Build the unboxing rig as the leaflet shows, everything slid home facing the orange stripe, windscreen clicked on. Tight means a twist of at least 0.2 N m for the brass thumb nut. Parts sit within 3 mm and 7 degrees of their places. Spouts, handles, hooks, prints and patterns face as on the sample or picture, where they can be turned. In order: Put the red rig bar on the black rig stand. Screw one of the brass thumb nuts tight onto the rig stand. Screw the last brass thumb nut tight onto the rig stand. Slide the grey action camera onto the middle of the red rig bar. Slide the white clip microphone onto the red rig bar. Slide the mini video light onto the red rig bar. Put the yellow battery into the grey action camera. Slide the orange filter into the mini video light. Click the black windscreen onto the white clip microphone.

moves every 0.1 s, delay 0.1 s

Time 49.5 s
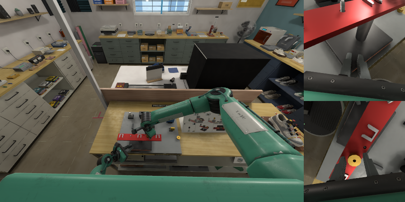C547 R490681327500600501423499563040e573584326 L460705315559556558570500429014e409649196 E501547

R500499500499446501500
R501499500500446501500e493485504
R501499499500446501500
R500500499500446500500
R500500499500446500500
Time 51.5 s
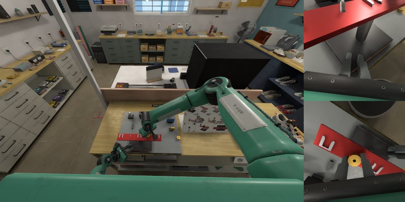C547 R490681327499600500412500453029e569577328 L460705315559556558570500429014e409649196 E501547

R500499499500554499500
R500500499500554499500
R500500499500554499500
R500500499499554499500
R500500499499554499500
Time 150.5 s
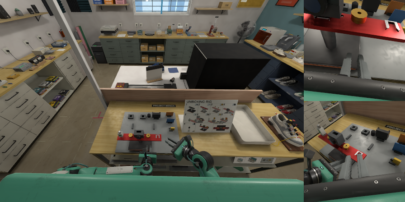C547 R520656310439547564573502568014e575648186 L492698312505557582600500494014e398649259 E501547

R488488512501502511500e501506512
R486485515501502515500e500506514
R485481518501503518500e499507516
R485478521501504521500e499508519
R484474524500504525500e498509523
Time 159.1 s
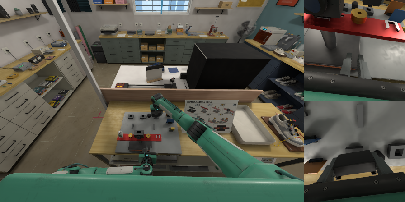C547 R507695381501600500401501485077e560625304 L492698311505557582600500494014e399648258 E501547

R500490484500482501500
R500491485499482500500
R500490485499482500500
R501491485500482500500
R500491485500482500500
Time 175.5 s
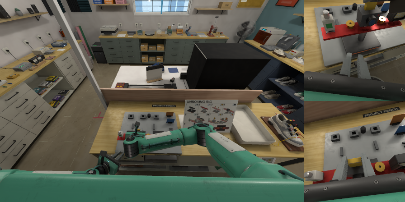C547 R473663331502564576600501497031e564627303 L450674294535564568589500454014e346602251 E501547

R502512499
R501510499
R501508499
hold
hold
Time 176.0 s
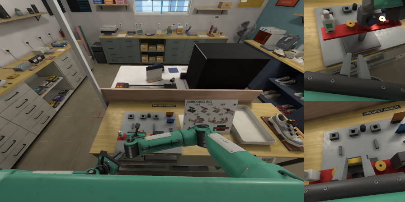C547 R473665331502564577600501497031e564628303 L450674294535564568589500454014e346602251 E501547

R501508499
R501510499
hold
hold
hold
R500505500 L501503502
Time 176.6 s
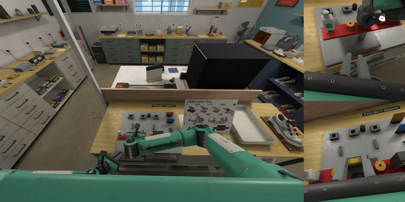C547 R473666331503564577600500497031e564628303 L450674294535564568589500454014e346602251 E501547

R501500500 L503508505501500500500
L505516510502500500500
R501499500500500501511 L507523513502500499500
L509530516503500499500
R501499498 L510533518504499498500
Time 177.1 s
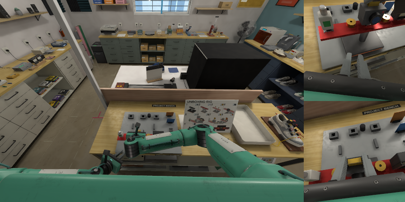C547 R474665331502565576600501497042e565628302 L452683299536562570589500455014e351609253 E501547

R501494494 L509531518
R501488490 L508526515502500499500
R501481487 L506518510502500499500
R505478488 L503511505
R517483503499500499500 L501505501501500500500
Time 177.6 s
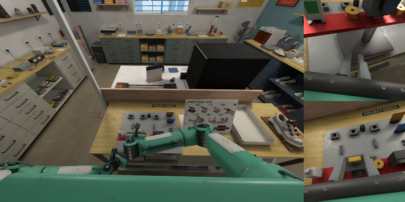C547 R474659327502565576600501497042e565627303 L456697307537558573589500455014e358618255 E501547

R531493521498500499500
R538503532498500500500 L502499499
R539511534498499500500
R538514533
R537516532499500500500
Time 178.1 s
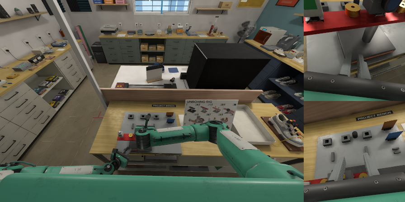C547 R491660340502568574600500498042e585621304 L456698308537557573589500455014e357618255 E501547

R537517532498500500500
R537517532
R537518533499500501500
R537520532498500501540
R537521532498500500540
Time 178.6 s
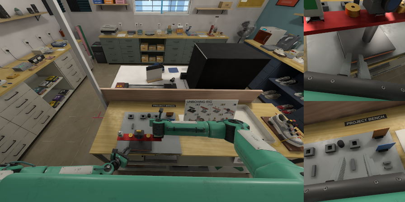C547 R511670359502570572600500498044e602615301 L456698308537557573589500455014e357618255 E501547

R536521531499500500534
R536521531499500500500
R535520531498500500500
R533519529e508491501
R529517525499499500500
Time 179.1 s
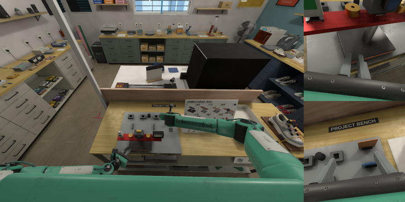C547 R530682377502572569600500498088e609611300 L456698308537557573589500455014e357618255 E501547

R522512518
R513507510
R506502504
hold
hold
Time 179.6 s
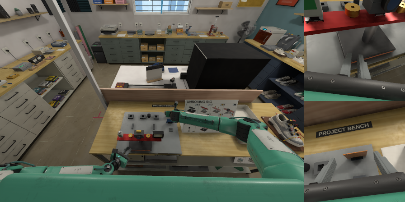C547 R539687385501573569600500499088e610610300 L456698307537557573589500455014e357618254 E501547

hold
R500504503
R500510508499501501500
R501514511
R501515512
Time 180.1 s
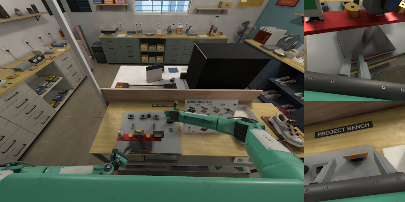C547 R539691388501573568600500498088e607611301 L456698307537557573589500455014e357618254 E501547

R500513510
R501509507
hold
R501500500
R501499499500500500460
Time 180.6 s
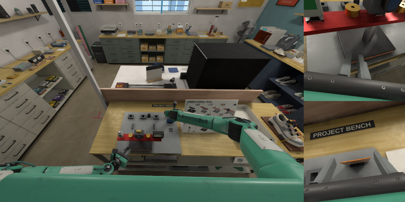C547 R539696392501573568600500498088e603613302 L456698307537557573589500455014e357618254 E501547

R501499499500500500460
R500499499501500500460
R500499499501500500460
R500498499500500500490
R500493499500500500490
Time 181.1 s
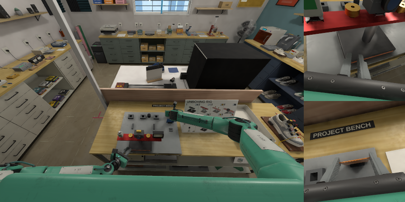C547 R539696392501573568600500498068e603613302 L456698307537557573589500455014e357618254 E501547

R500487498500500500490
R499481495
R497477489
R492472479
R488469470
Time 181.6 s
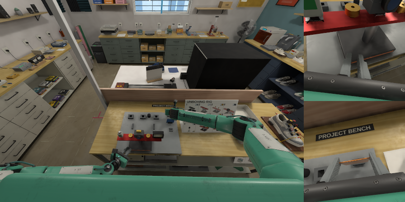C547 R537685387501573568600500498068e608609301 L456698307537557573589500455014e357618254 E501547

R485467465
R485468462
R484469461
R483471460
R482472459499500500500
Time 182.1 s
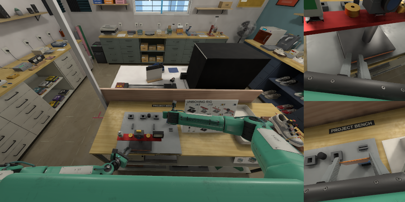C547 R528668367501573568600500498068e614607299 L456698307537557573589500455014e357618255 E501547

R483473459
R483473459
R482473458
R482474459
R482475459
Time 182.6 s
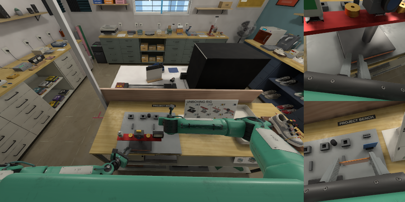C547 R518653344501574568600501498068e611608301 L456698308537557573589500455014e357618255 E501547

R482478457
R482483456
R483492458
R484500462
R488503472
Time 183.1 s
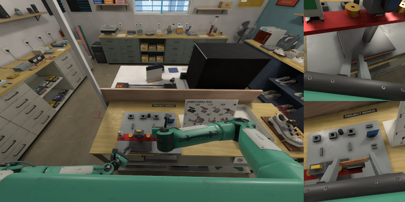C547 R509647322501574568600501498068e599615303 L456698308537557573589500455014e357618255 E501547

R493503482
R498502491
hold
hold
hold
hold
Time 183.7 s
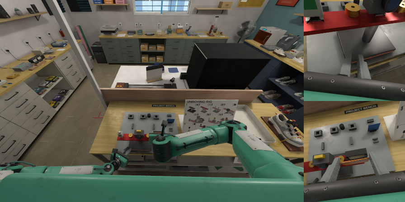C547 R507648317501574567600501497068e596618302 L456698308537557573589500455014e357618255 E501547

R501499501 L502503503
R501500504 L505507508
R501501509 L507510512
R501501513 L507513514
R501503512 L505512510
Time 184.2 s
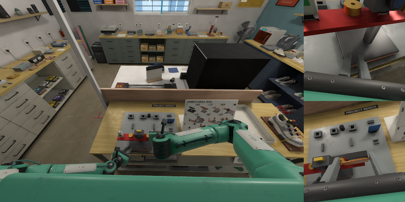C547 R507648321501574568600501497068e597616303 L458703313537557573589500455014e361622257 E501547

R501506509500501500500 L503510504
R502506505 L502508500
R501504502 L501506500
R501503501 L500507499499500501500
hold
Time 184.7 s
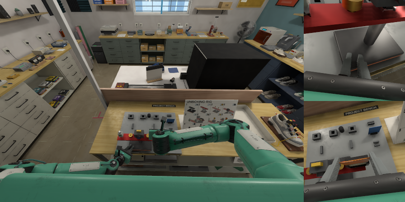C547 R507651325502574568600500497068e597616303 L459705315537556574589500455014e363624258 E501547

R500501500
R500501500 L498507498
R500502499
R500503499
R500504499
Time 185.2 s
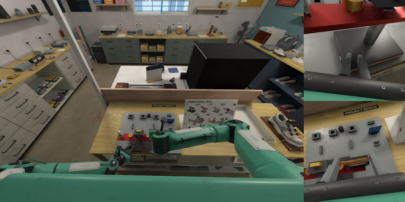C547 R507652325502573568600500497068e598617303 L459705315538556574589500455014e363624258 E501547

R500506499
hold
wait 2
R501503500
R501500500
R501498500497500500500
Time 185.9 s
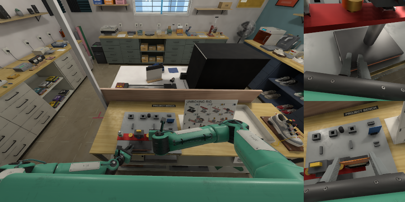C547 R507652325502573568600501496068e598617303 L459705315538556574589500455014e363624258 E501547

R500496500497500500500
R500496499497500500500
hold
R501500499499500500500
hold
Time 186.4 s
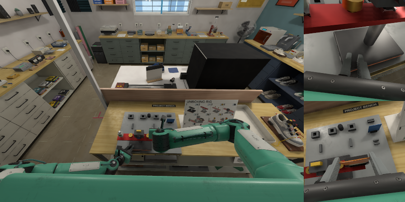C547 R507651325502576565600500497068e598616303 L459705315538556574589500455014e363624258 E501547

R500501500
R500501500
R500502499
R500504499
R500504499
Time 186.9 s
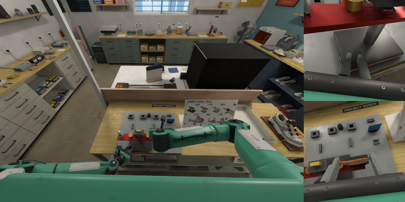C547 R507652325502577564600500496068e598617303 L459705315538556574589500455014e363624258 E501547

R500504499
hold
R501501500
R501500500
hold
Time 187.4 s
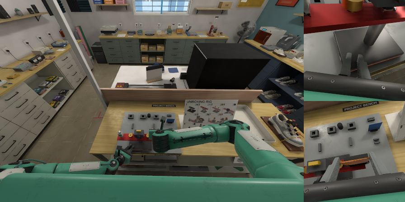C547 R507654325502577564600500497068e598617302 L459705315538556574589500455014e363624258 E501547

hold
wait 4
R500503500
R500507500
R501512500
R501515500
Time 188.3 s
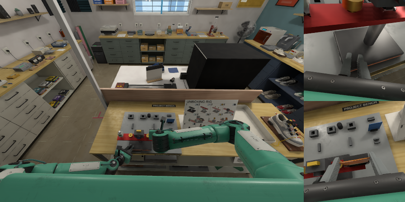C547 R507656325502577564600500496068e598618302 L459705315538556574589500455014e363624258 E501547

R500516500
R500515500
R500513500
R501510500
R501507499
